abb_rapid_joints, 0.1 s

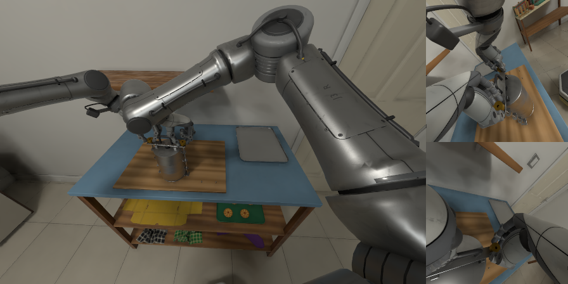R joints 115 29 -97 105 98 -99 156, 596 -7 209, 0 0 -100, 44 -90 0, 18, tips 16 34 134, 25 68 135, 6 68 135, -11 47 60. L joints 91 59 -77 97 124 -59 -38, 646 119 210, 0 0 -100, -2 100 0, 18, tips 16 -33 134, 26 -67 135, 7 -68 135, -11 -46 61. Torso joints 641. Base. Head -14 38. Camera 141 -19 553, 76 -19 -62, -24 -97 0
T_ROB_R: MoveAbsJ [115.5,29.2,-97.3,105.0,98.0,-99.0,156.0], vmax, fine, tool0;
T_ROB_R: g_MoveTo 17.7;
T_ROB_R: Set_thumb [15.9,34.2,134.1];
T_ROB_R: Set_index [25.1,68.1,135.4];
T_ROB_R: Set_middle [6.3,68.2,135.2];
T_ROB_R: Set_ring [-10.6,46.8,60.3];
T_ROB_L: MoveAbsJ [91.5,59.5,-76.5,97.3,124.2,-58.9,-38.1], vmax, fine, tool0;
T_ROB_L: g_MoveTo 18.3;
T_ROB_L: Set_thumb [15.8,-33.5,133.9];
T_ROB_L: Set_index [25.8,-67.5,135.1];
T_ROB_L: Set_middle [7.2,-68.4,135.2];
T_ROB_L: Set_ring [-10.7,-46.5,60.6];
Set_torso [641.4];
Set_base [0.0,0.0,0.0];
Set_head [-13.8,37.9];

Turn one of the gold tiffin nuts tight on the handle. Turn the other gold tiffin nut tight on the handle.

T_ROB_R: MoveAbsJ [115.5,29.0,-97.3,104.7,98.4,-99.2,156.2], vmax, fine, tool0;
T_ROB_R: g_MoveTo 2.8;
T_ROB_R: Set_thumb [15.9,42.2,132.1];
T_ROB_R: Set_index [25.1,64.1,134.4];
T_ROB_R: Set_middle [6.3,64.2,134.2];
T_ROB_R: Set_ring [-10.6,46.1,60.6];
T_ROB_L: MoveAbsJ [91.3,59.5,-76.3,97.2,124.5,-59.3,-38.7], vmax, fine, tool0;
T_ROB_L: g_MoveTo 3.3;
T_ROB_L: Set_thumb [15.8,-38.5,132.9];
T_ROB_L: Set_index [25.8,-65.5,135.0];
T_ROB_L: Set_middle [7.2,-66.4,134.2];
T_ROB_L: Set_ring [-10.7,-45.8,60.9];
